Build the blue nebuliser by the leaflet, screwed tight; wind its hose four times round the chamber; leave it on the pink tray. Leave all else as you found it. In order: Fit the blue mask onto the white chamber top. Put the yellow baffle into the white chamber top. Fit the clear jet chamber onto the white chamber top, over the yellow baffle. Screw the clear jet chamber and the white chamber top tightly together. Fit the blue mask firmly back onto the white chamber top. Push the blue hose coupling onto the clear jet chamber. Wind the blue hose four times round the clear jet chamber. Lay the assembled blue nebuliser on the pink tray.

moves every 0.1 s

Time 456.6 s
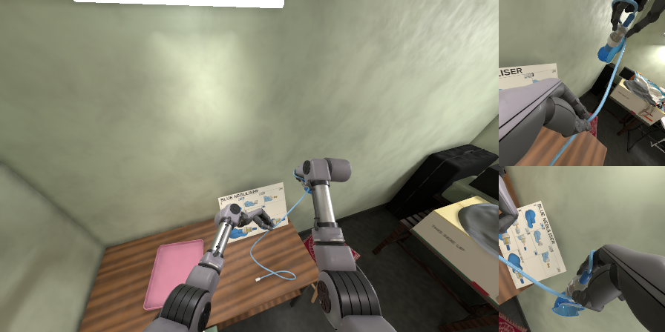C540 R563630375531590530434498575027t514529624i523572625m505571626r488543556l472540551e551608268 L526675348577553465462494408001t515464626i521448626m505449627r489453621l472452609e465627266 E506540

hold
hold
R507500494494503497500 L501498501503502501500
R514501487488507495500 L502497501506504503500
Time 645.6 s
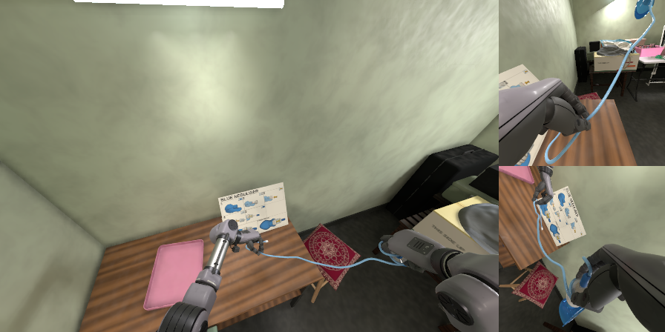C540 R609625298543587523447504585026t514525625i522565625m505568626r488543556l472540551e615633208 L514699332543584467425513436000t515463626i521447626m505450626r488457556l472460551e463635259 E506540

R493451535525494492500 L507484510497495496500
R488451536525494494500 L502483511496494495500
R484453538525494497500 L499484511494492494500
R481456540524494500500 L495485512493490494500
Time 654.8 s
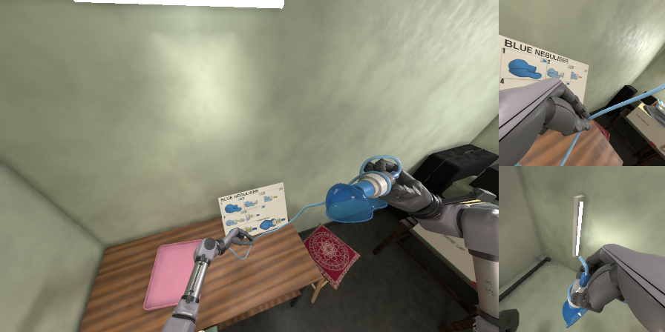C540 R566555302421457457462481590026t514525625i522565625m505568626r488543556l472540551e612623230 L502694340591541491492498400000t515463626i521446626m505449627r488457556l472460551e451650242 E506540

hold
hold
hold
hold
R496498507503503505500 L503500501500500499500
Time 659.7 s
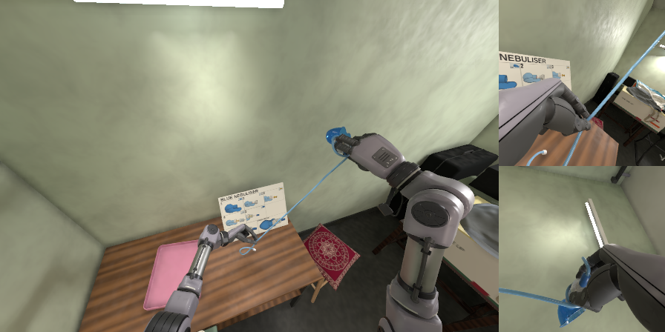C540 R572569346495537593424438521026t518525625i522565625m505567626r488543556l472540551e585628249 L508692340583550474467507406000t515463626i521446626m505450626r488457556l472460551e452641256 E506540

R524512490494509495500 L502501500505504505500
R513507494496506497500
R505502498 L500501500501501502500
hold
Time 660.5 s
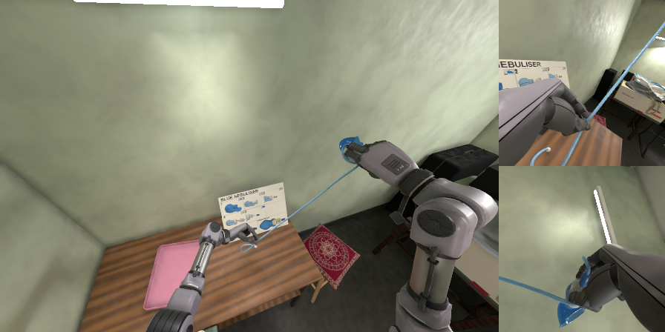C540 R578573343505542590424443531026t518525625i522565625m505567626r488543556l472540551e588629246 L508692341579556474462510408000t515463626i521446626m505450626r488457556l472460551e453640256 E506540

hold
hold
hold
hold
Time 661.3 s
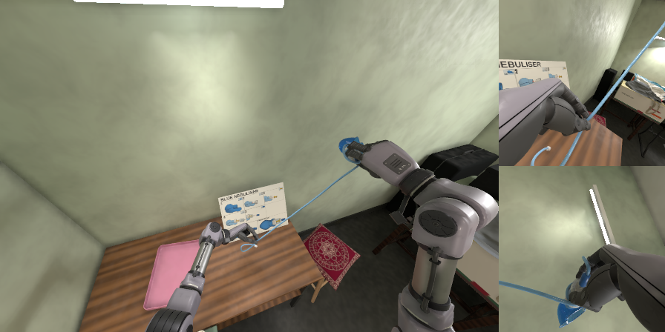C540 R579572343501544590428438532026t518525625i522565625m505567626r488543556l472540551e589629246 L508692341579556474462510408000t515463626i521446626m505450626r488457556l472460551e453640256 E506540

R504495501496499516500
R503496501496499515500
R502497500496499515500
R503497501496500515500
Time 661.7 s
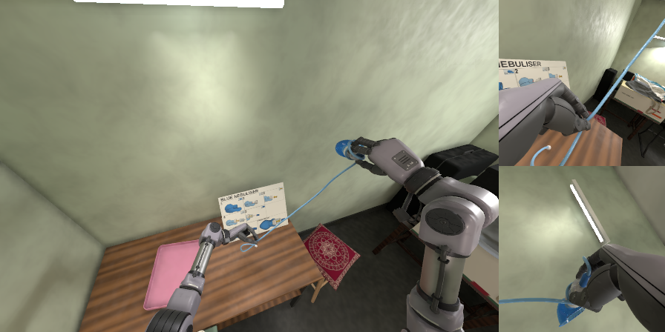C540 R579571343489549587443426535026t517525625i522565625m505567626r488543556l472540551e592628245 L508693341579556474462510408000t515463626i521446626m505450626r488457556l472460551e453640256 E506540

R503497501496500514500
R502498501497500509500
hold
hold
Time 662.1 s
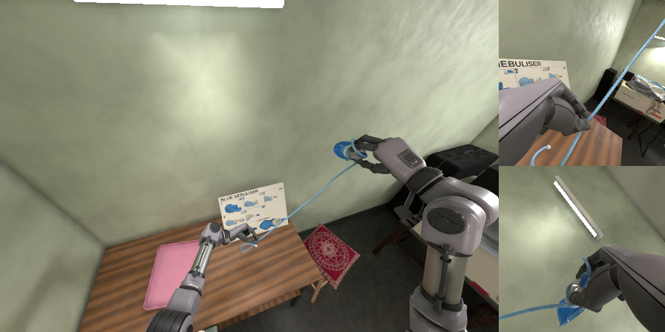C540 R580570344483550585453420538026t517525625i522565625m505567626r488543556l472540551e593628244 L508693340579556474463510408000t515463626i521446626m505450626r488457556l472460551e453640256 E506540

hold
R501499499501502507500
R502498499501505514500
R502498500501506517500
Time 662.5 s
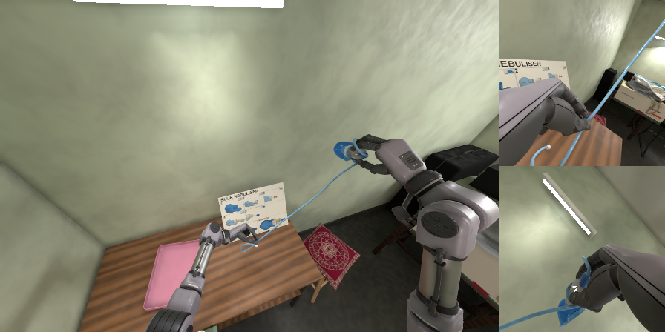C540 R580570343480547586465415539026t517525625i522565625m505567626r488543556l472540551e592630243 L508693340579556474463510408000t515463626i521446626m505450626r488457556l472460551e453640256 E506540

R503497501501506517500
R503498500501506517500
R502498500501507517500
R501499500501507517500
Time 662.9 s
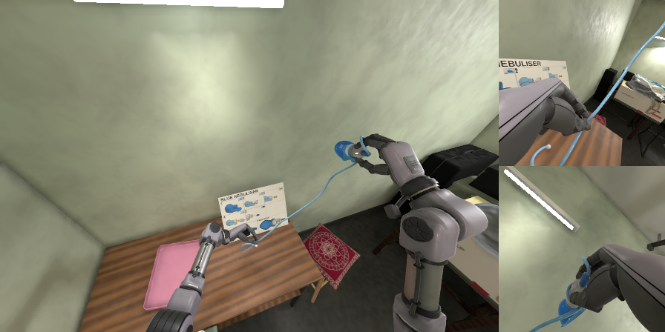C540 R581569344477541588491409540026t516525625i522565625m505568626r488543556l472540551e587634242 L508693340579556474463509408000t515463626i521446626m505450626r488457556l472460551e453640256 E506540

R502498501500507517500
R502498501500507517500
R502498500500507516500
R501499500501504511500
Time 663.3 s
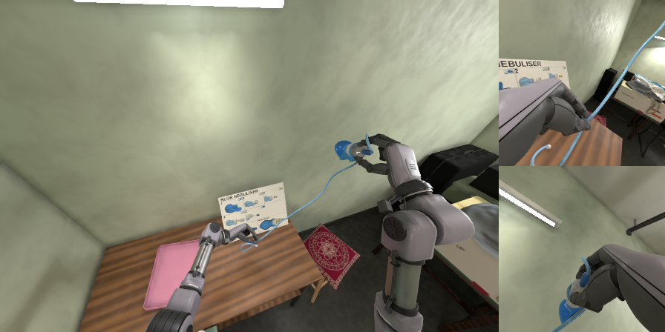C540 R582568344476536590516410540026t516525625i522565625m505568626r488543556l472540551e579637243 L508693340579556474463510408000t515463626i521446626m505450626r488457556l472460551e453640256 E506540

hold
hold
hold
R504503496497503494500 L500501501500501501500
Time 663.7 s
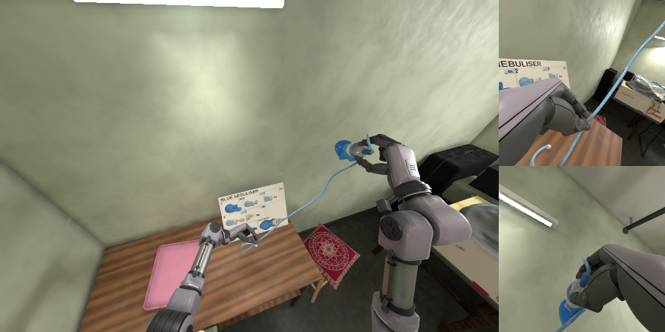C540 R582568344476535591517410539026t516525625i522565625m505568626r488543556l472540551e578638243 L508693340579556474462510408000t515463626i521446626m505450626r488457556l472460551e453640256 E506540

R509506491494505488500 L500501501500502503500
R513510487492507484500 L500500502500502505500
R516513484490507482500 L501500502500503506500
R517517481487507481500 L501500502501504506500
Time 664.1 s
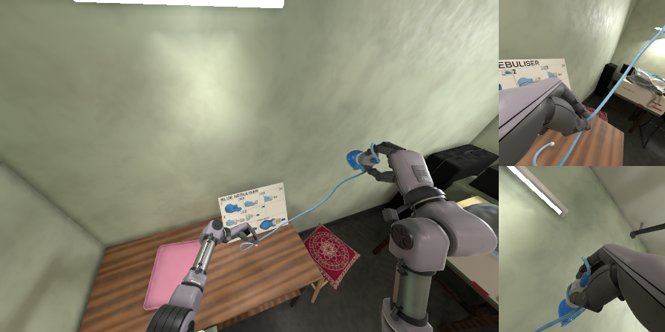C540 R588573338494550587501413550026t516525625i522565625m505568626r488543556l472540551e582638241 L508693341574561471459507409000t515463626i521446626m505450626r488457556l472460551e454638258 E506540

R519519478485507480500 L502499502503505507500
R520523475482506480500 L502500501506505507500
R520526474481505482500 L503500501508506507500
R521529473479503484500 L504502499508507506500
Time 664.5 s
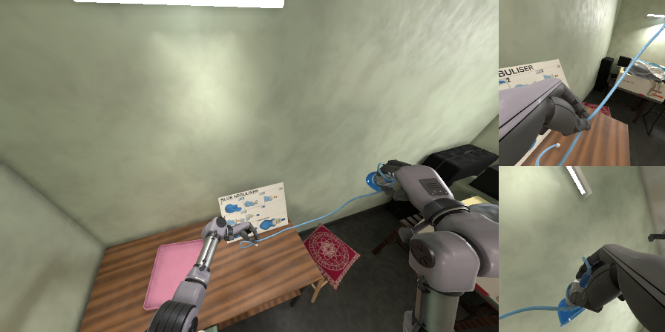C540 R597584327516568572485430570026t516525625i522565625m505568626r488543556l472540551e590637236 L509693342565570471451510413000t515463626i521446626m505450626r488457556l472460551e456636260 E506540

R521533471478502485500 L505503498509508506500
R521536469477501487500 L506508494509508506500
R519539469477500489500 L505511491508508506500
R517541470477499492500 L503515489507507506500
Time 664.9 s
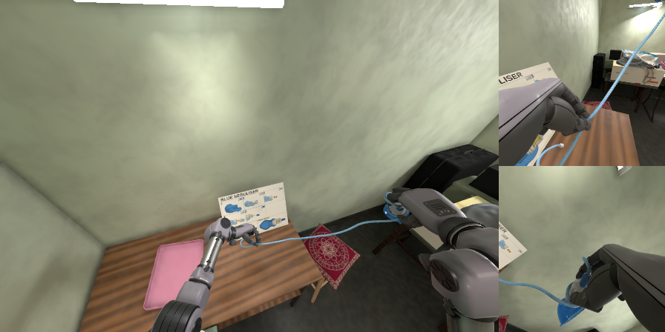C540 R606600314531583547476459588026t516525625i522565625m505568626r488543556l472540551e602636226 L510697339556578473440515421000t515463626i521446626m505450626r488457556l472460551e459636259 E506540

R515544471477499495500 L502517488506507505500
R512545472477500499500 L500519488504506504500
R510546472477500501500 L497519489503504504500
R507546472478500504500 L494517491502503504500
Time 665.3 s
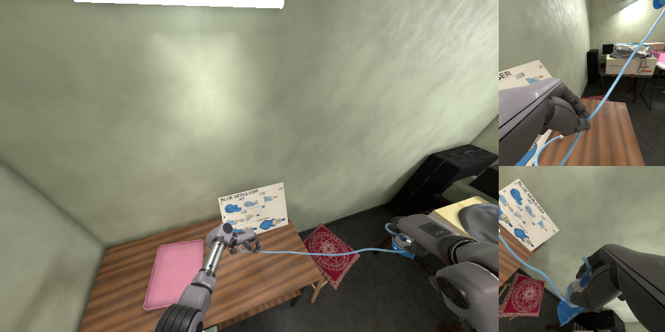C540 R611619302532593520475489596026t516525625i522565625m505568626r488543556l472540551e612634214 L510705334549583474434516427000t515463626i521446626m505450626r488457556l472460551e460637258 E506540

R505546471479501506500 L492517490502502504500
R501546470479501508500 L490517491502501504500
R498544469479501510500 L489517491502501504500
R495543466478502511500 L490515492502500503500
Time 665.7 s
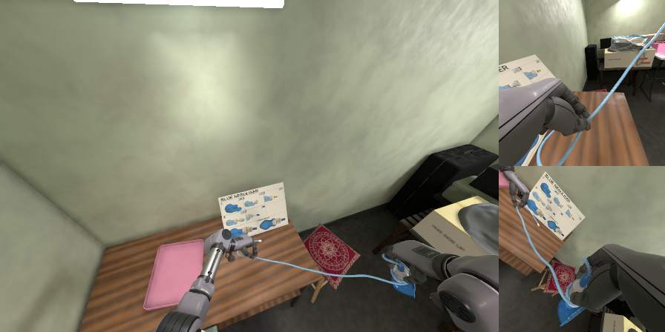C540 R610638288520597491476514596026t516525625i522565625m505568626r488543556l472540551e618630203 L506712331544586475432514428000t515463626i521446626m505450626r488457556l472460551e459640255 E506540

R492540464478503512500 L491514493501500502500
R487535462478504514500 L492513495501499502500
R484529462478504515500 L494511498
R479521462479504515500 L496509499501498501500
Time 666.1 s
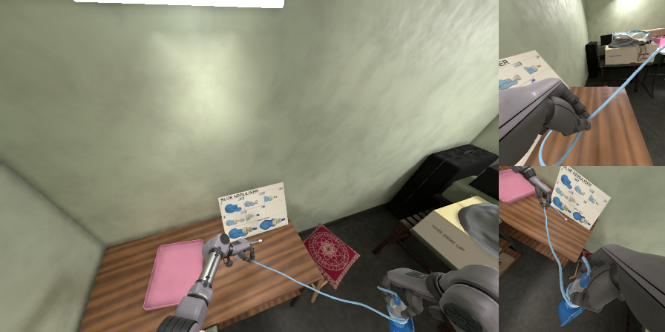C540 R604652271501592460475539589026t516525625i522565625m505568626r488543556l472540551e623626194 L503717329543587477432514428000t515463626i521446626m505450626r488457556l472460551e457642253 E506540

R474513464481503516500 L496507501500498500500
R472505468483503515500 L497505500500498499500
R474498474485502514500 L498502500500498498500
R476495480488502512500 L499502499500498498500
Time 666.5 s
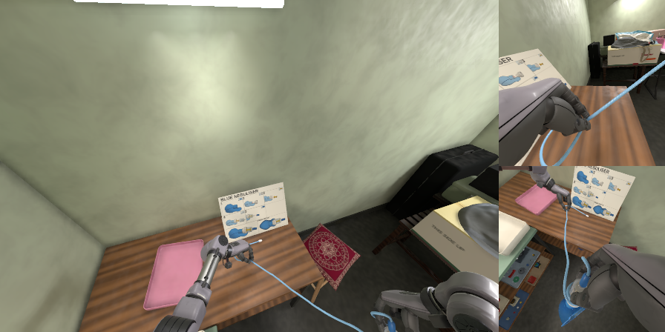C540 R592653258482578441469553579026t515525625i522565625m505568626r488543556l472540551e627621189 L502719329545587478435515426000t515463626i521446626m505450626r488457556l472460551e456642253 E506540

R480493484490501510500 L500501499500498498500
R488495492495501506500
R495497497 L500500500
R499499500500500501500
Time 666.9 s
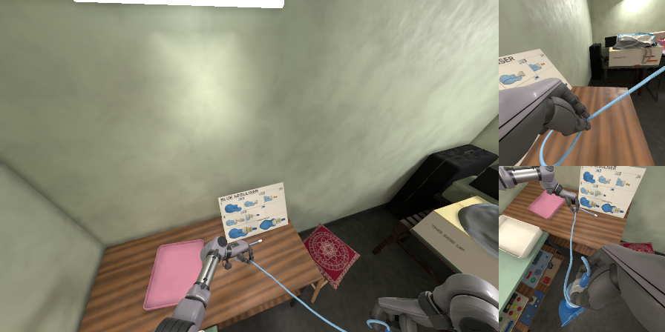C540 R588651254476573436466555576026t515525625i522565625m505568626r488543556l472540551e628618188 L502719329546586479436516425000t515463626i521446626m505450626r488457556l472460551e456643252 E506540

hold
hold
hold
R489493498496501506500 L500496505499497497500
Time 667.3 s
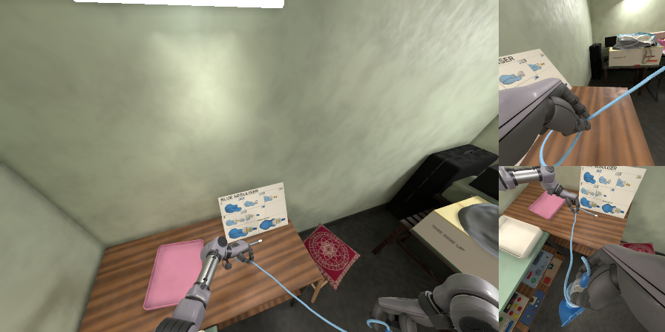C540 R587651254475573436466555576026t515525625i522565625m505568626r488543556l472540551e628618188 L502719329546586479436516425000t515463626i521446626m505450626r488457556l472460551e456643252 E506540

R477485495492502513500 L500491511499494494500
R468477495489503519500 L500488514500492492500
R465472497489503522500 L503487513500491491500
R465467500490502524500 L504487510499491490500
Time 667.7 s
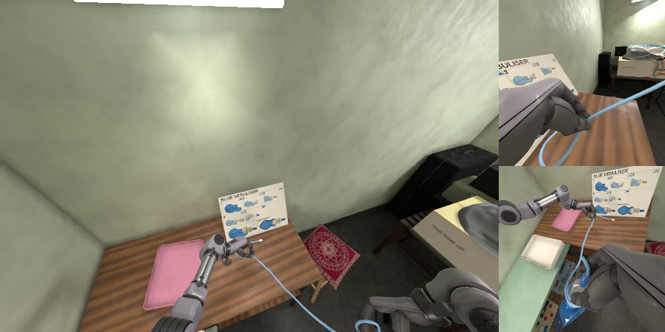C540 R574641252456554428453555570026t515525625i522565625m505568626r488543556l472540551e627619191 L503714334558580484448522418000t515463626i521446626m505450626r488457556l472460551e454642253 E506540

R465463503491502526500 L504485510499491489500
R468461508493502527500 L503483509499492488500
R471460512495501527500 L503482507498493488500
R474460516498501528500 L503481507497494489500
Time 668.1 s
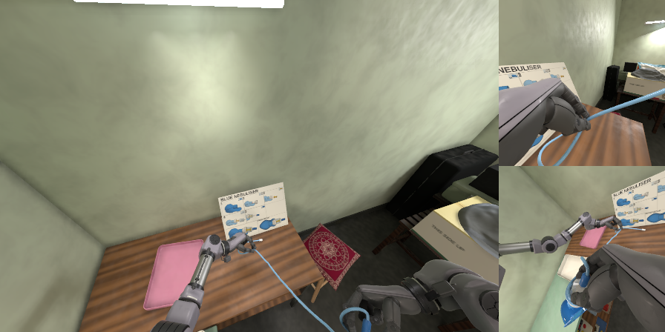C540 R560624256440528425437540566026t515525625i522565625m505568626r488543556l472540551e624623197 L505706338572569489461527412000t515463626i521446626m505450626r488457556l472460551e453644251 E506540

R477461518500502528500 L503480508497494490500
R481463520501503528500 L502481508496495491500
R484465523502504527500 L502484506495496491500
R486467526503505527500 L502486505495497491500
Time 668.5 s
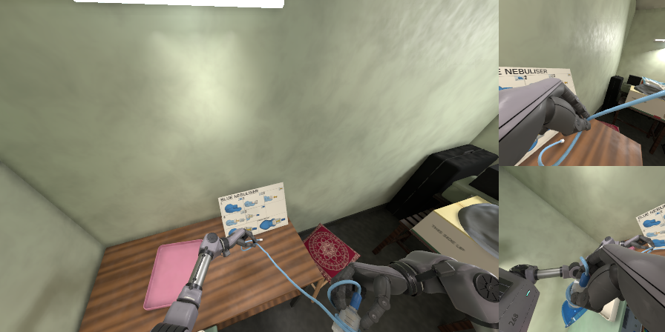C540 R552608265430505429429512570026t515525625i522565625m505568626r488543556l472540551e618630204 L507698341581558491470526408000t515463626i521446626m505450626r488457556l472460551e452645250 E506540

R489470527503505526500 L501489504495497492500
R491474526503506524500 L500492502494497493500
R493478525503506522500 L499494501494497493500
R495483521502505518500 L499496499495498494500
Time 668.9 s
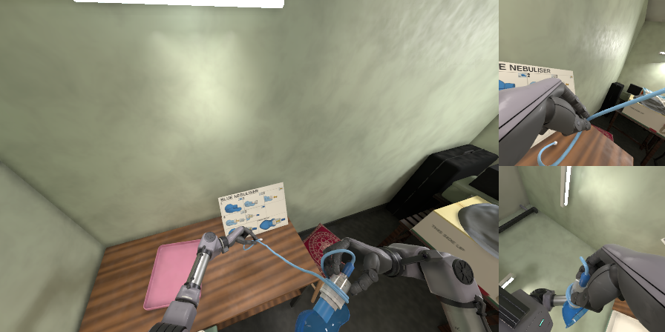C540 R549597275427485434435486575026t515525625i522565625m505568626r488543556l472540551e609637212 L507695341587549490477522405000t515463626i521446626m505450627r488457556l472460551e451645250 E506540

R496488517501504514500 L499498499497498496500
R497493510501503509500 L499499499498499498500
R499497504 L500500499
hold
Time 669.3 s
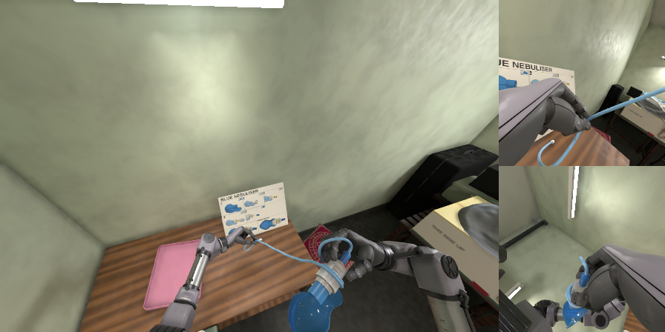C540 R548594279426478436440478577026t515525625i522565625m505568626r488543556l472540551e605640214 L507694341588546489478520404000t515463626i521446626m505450627r488457556l472460551e450645250 E506540

hold
hold
hold
hold
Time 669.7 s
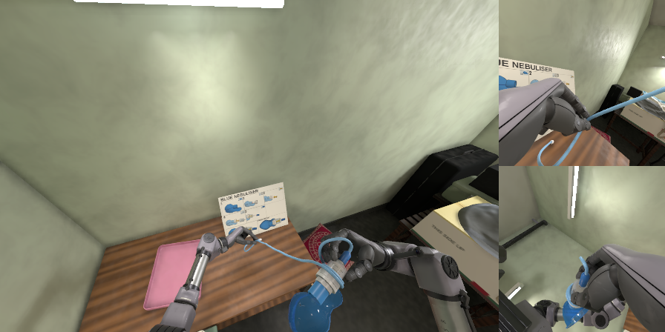C540 R548594279426478436440478577026t515525625i522565625m505568626r488543556l472540551e605640214 L507694341588546489478520404000t515463626i521446626m505450627r488457556l472460551e450645250 E506540

hold
hold
hold
hold
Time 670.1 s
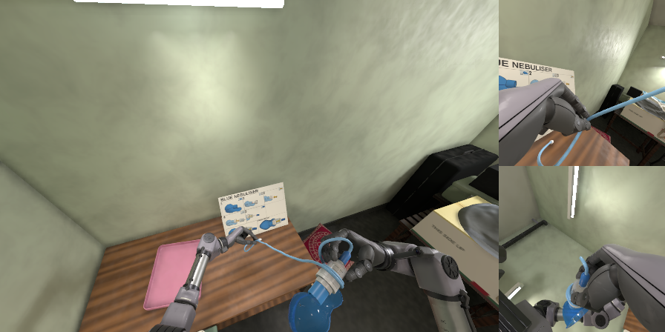C540 R548594279426478436440479577026t515525625i522565625m505568626r488543556l472540551e605640214 L507694341588546489478520404000t515463626i521446626m505450627r488457556l472460551e450645250 E506540

hold
hold
hold
hold
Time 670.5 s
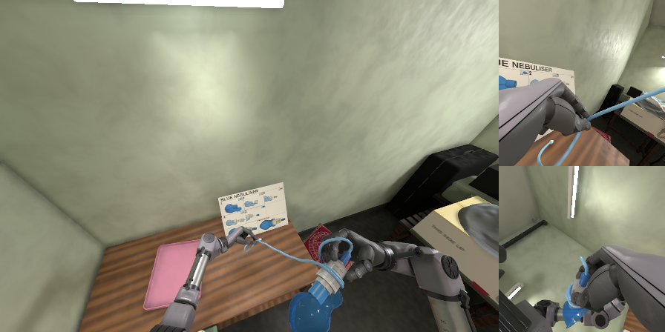C540 R548594279426478436440479577026t515525625i522565625m505568626r488543556l472540551e605640214 L507694341588546489478520404000t515463626i521446626m505450627r488457556l472460551e450645250 E506540

hold
hold
R498494508500502507500 L500499500498499498500
R495489518501504514500 L500497500497498496500
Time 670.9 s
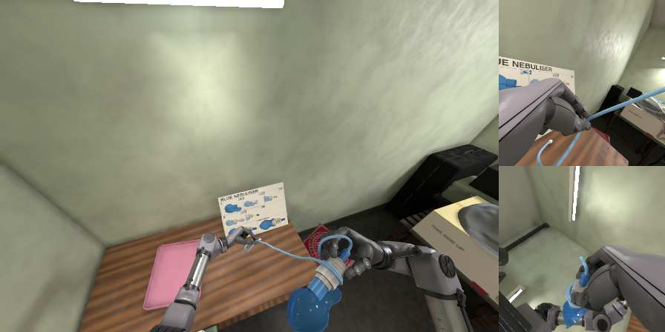C540 R548593281426474437443475578026t515525625i522565625m505568626r488543556l472540551e604640215 L507694341589545489479519404000t515463626i521446626m505450627r488457556l472460551e450646250 E506540

R492486526503507519500 L500496501495498495500
R490484530503508522500 L500495501494497494500
R488483532503510523500 L501495501494497493500
R486482534504511524500 L501495500493497493500
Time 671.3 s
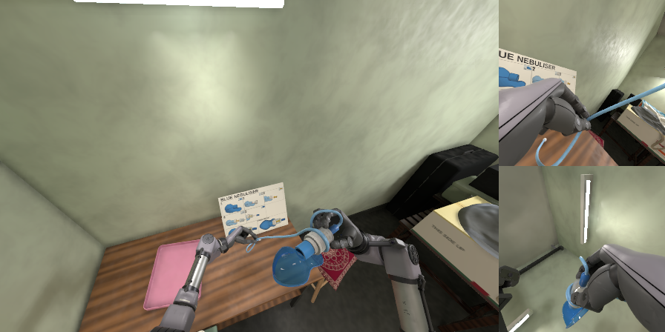C540 R544586294430455444462457582026t515525625i522565625m505568626r488543556l472540551e590645222 L507692341593536490484512402000t515463626i521446626m505450627r488457556l472460551e450646249 E506540

R483481537504513523500 L502494501493497493500
R480480539505515522500 L504493501493497493500
R476479540506518520500 L505493501493497492500
R474478540506519516500 L506491501493498491500
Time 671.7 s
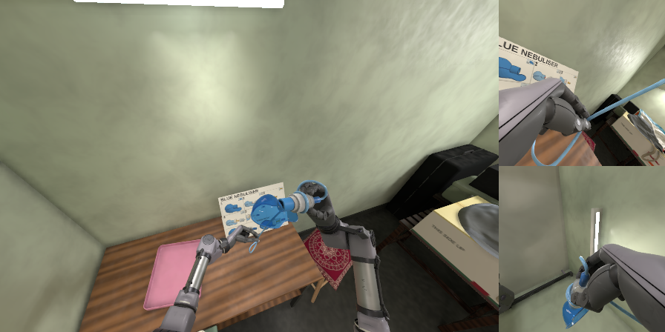C540 R535577310435440455495443582026t515525625i522565625m505568626r488543556l472540551e571647234 L509688342596525490489504401000t515463626i521446626m505450627r488457556l472460551e450647248 E506540

R473477541507522513500 L509489500493499490500
R473477538508524508500 L510487500493500491500
R476478533508525504500 L511487499493500491500
R478480530509525501500 L511487499494500491500
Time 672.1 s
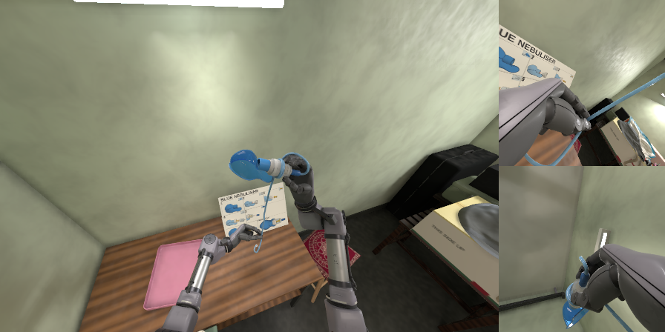C540 R525568325428437470527435571026t515525625i522565625m505568626r488543556l472540551e557640246 L513682341599511489490495401000t515463626i521446626m505450627r488457556l472460551e452647248 E506540

R481483525509525498500 L510488498495501492500
R482486522510524495500 L509489498495502493500
R482489519510524493500 L507491497495502494500
R482492518511523493500 L506492497495502494500
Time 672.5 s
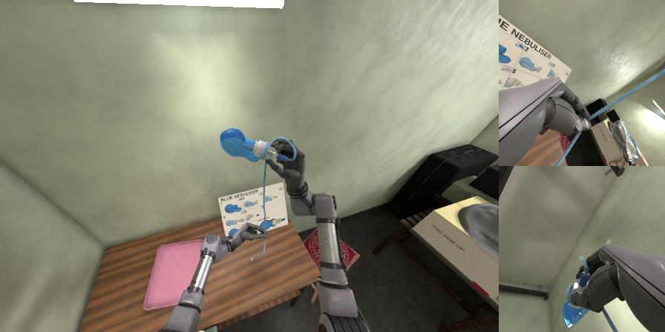C540 R517564335417446488542424549026t515525625i522565625m505568626r488543556l472540551e553632254 L517677340599500487487490401000t515463626i521446626m505450627r488457556l472460551e453646248 E506540

R482495516511522492500 L504494496495502495500
R482496516511522490500 L503496497496502495500
R482498514511522489500 L501498496496502496500
R483501515511521488500 L500499496496502497500
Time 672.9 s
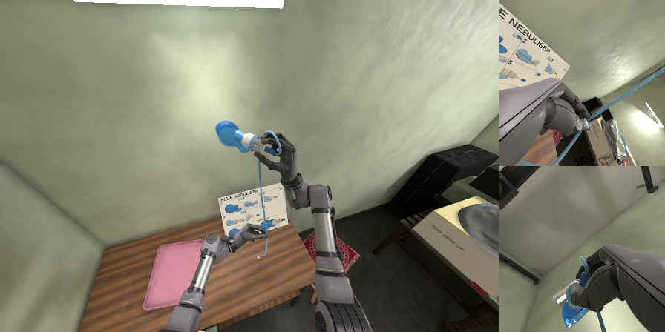C540 R509563342409458507542412523026t515525625i522565625m505568626r488543556l472540551e552626258 L518675339598493484483484403000t515463626i521446626m505450627r488457556l472460551e454646248 E506540

R484503516511521487500 L499500496496502498500
R485504517510520487500 L500500497496502498500
R487506518509519486500 L499501497497501498500
R489507519509519485500 L499502497497501499500
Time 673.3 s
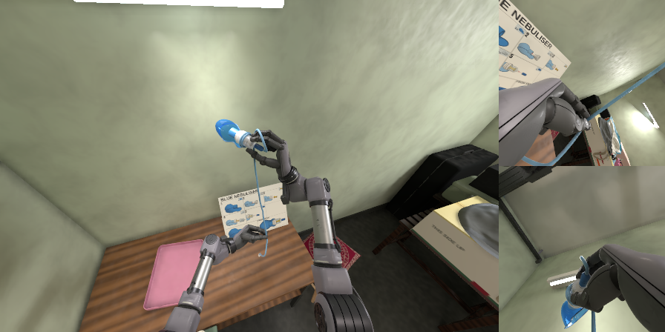C540 R503566350408474529527404500026t515525625i522565625m505568626r488543556l472540551e551621261 L517676337598489483481480404000t515463626i521446626m505450627r488457556l472460551e453647247 E506540

R491508519508517485500 L498503498497501500500
R493508517507515486500 L498503498497501501500
R495507515505512488500 L497504499498501501500
R497507513504509490500 L497504499
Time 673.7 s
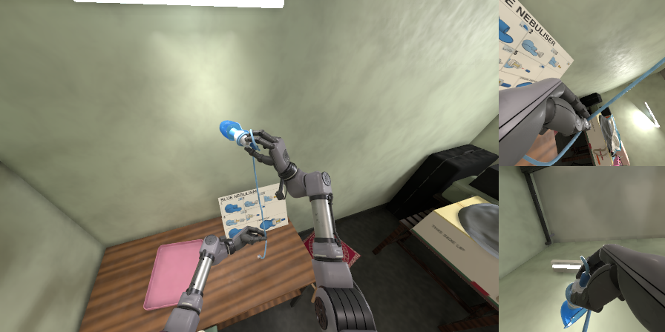C540 R501570357412488545508401488026t515525625i522565625m505568626r488543556l472540551e551618263 L516677337598489482480476405000t515463626i521446626m505450627r488457556l472460551e453647247 E506540

R499504508502506494500
R500501503 L499501500
hold
hold
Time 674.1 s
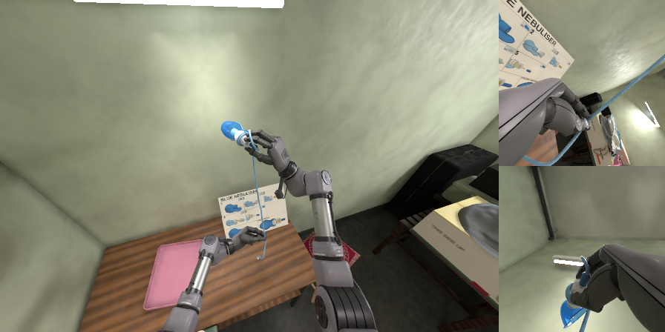C540 R501571359413490548504401486026t515525625i522565625m505568626r488543556l472540551e551617264 L516677337598489482479476405000t515463626i521446626m505450627r488457556l472460551e452647247 E506540

hold
hold
hold
hold
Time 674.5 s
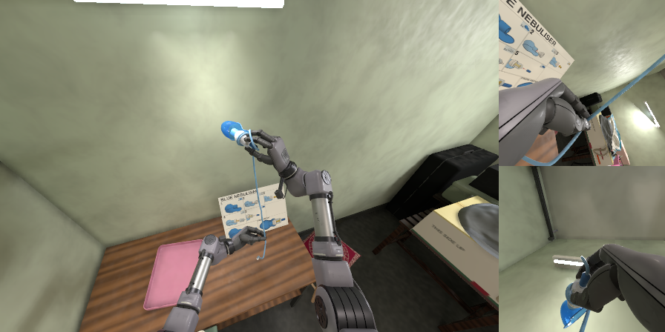C540 R501571359413490548504401487026t515525625i522565625m505568626r488543556l472540551e551617264 L516677337598489481479476405000t515463626i521446626m505450627r488457556l472460551e452647247 E506540

hold
hold
hold
hold
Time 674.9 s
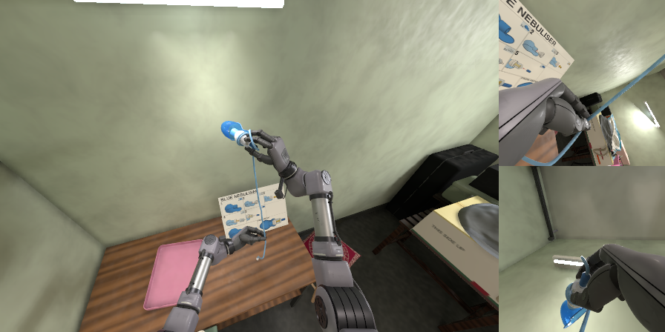C540 R501571359413490548504401487026t515525625i522565625m505568626r488543556l472540551e551617264 L516677337598489481479476405000t515463626i521446626m505450627r488457556l472460551e452647247 E506540

R500504508501504494500 L500501497499500501500
R501509516502508488500 L499503494498500503500
R505515523502512483500 L497505492498500505500
R510518527501514481500 L495507491498500506500
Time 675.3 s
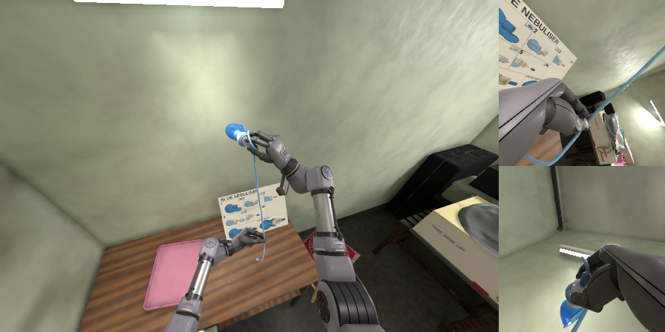C540 R502576366419504558485402485026t515525625i522565625m505568626r488543556l472540551e551614265 L515679334598494482481473406000t515463626i521446626m505450627r488457556l472460551e453649244 E506540

R516522530498514479500 L491508493499500507500
R521523531495515478500 L488510495500500508500
R526524529493514478500 L486511500501500509500
R530525527492514478500 L486512503502501510500
